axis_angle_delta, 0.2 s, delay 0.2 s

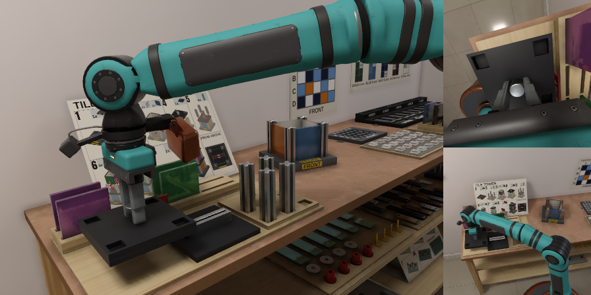R 393 600 104, 0 0 -100, 98 18 0, 27. Base. Camera -189 708 371, 87 -42 -27, -45 -89 -5

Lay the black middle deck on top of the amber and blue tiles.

position: 1.5 -10.6 6.5; rotation: 0.02 0.07 -1.00 2.0; gripper: 0.0
base: 0.0 0.0 0.0
